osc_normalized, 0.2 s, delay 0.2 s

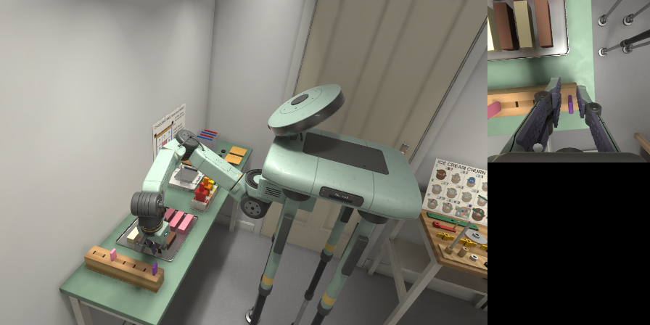R 486 298 155, -2 -22 -98, -100 8 0, 22. Base. Camera 139 878 947, 16 -83 -53, -95 -27 14

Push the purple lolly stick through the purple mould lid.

[-0.002, 0.032, -0.008, 0.000, 0.002, 0.015, 0.63, 0.000, 0.000, 0.000]
